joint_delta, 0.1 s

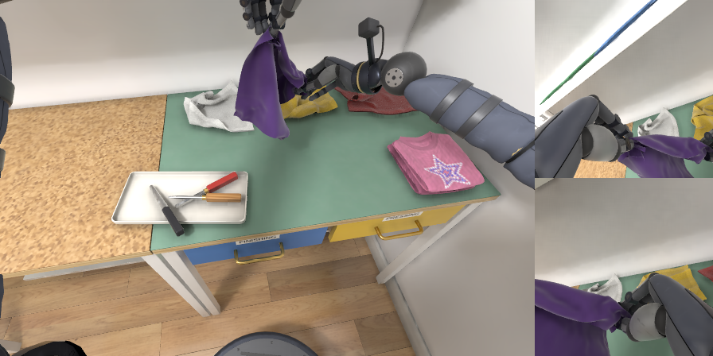R joints 75 36 -74 83 -92 32 -124, 669 -22 997, -5 83 -56, 100 6 0, 0, tips 15 40 124, 25 48 125, 5 48 126, -13 47 121, -28 49 109. L joints 123 7 -104 84 68 -102 103, 607 39 1154, 28 20 -94, -77 -54 -35, 0, tips 14 -40 125, 19 -53 126, 4 -50 125, -12 -47 122, -28 -49 109. Torso joints 638. Base. Head 5 52. Camera 126 6 1343, 61 5 -79, 9 -100 0

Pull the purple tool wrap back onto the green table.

R507519506503516517475500t502521491i495488495m500494496r500500500l501500500 L505536499550488555477501t503476490i500515494m501505498r500499500l500500500 B500500500
